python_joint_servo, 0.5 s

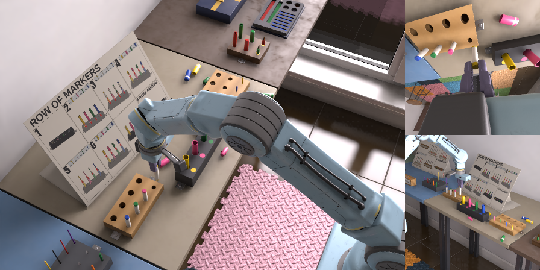R joints -6 49 -15 83 0 56 -29, 658 -22 129, 1 0 -100, 1 -100 0, 10. Torso joints 518. Base. Camera 220 579 1207, 27 -55 -79, -89 -45 0
arm.servo_j([-0.113, 0.862, -0.254, 1.456, -0.001, 0.985, -0.503])
arm.gripper.move(0.010)
torso.move(0.518)
base.move(0.000, 0.000, 0.000)

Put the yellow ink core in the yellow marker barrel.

arm.servo_j([-0.011, 0.704, -0.271, 1.572, -0.047, 1.037, -0.634])
arm.gripper.move(0.000)
